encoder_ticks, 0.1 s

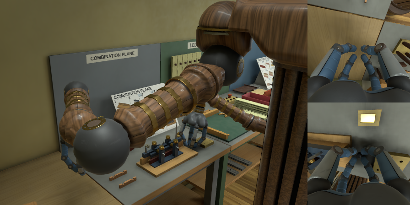R joints 61 19 -86 117 37 -109 168, 507 -67 22, -3 27 -96, -61 -76 -19, 26, tips 0 -23 179, 22 0 179, 0 22 179, -23 0 179. L joints 107 79 -99 125 75 -89 82, 399 573 169, 0 0 -100, -47 -88 0, 25, tips 0 22 179, 23 0 179, 0 -23 179, -22 0 179. Torso joints 396. Base. Camera -451 874 728, 76 -55 -33, -58 -81 1
2743,2268,1071,3381,2465,813,3962,26,0,-23,179,22,0,179,0,22,179,-23,0,179,3262,2942,922,3474,2906,1032,2976,25,0,22,179,23,0,179,0,-23,179,-22,0,179,396,0,0,2048

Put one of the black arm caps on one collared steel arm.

2742,2268,1071,3376,2464,817,3959,16,0,-17,179,18,0,179,0,18,179,-18,0,179,3262,2942,922,3474,2906,1032,2976,25,0,22,179,23,0,179,0,-22,179,-22,0,179,396,0,0,2048
